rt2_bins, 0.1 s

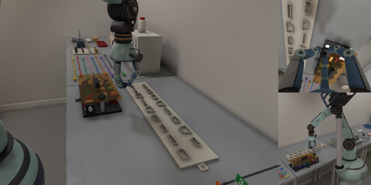R 359 213 126, 0 -1 -100, -97 22 0, 24, tips 0 -18 146, 17 10 146, -19 11 146. Base. Camera 185 -399 393, 32 84 -43, 94 -35 3

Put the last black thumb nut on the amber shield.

0 124 145 128 128 128 145 239 128 128 128 128 128 128 128 128 128 128 128 128
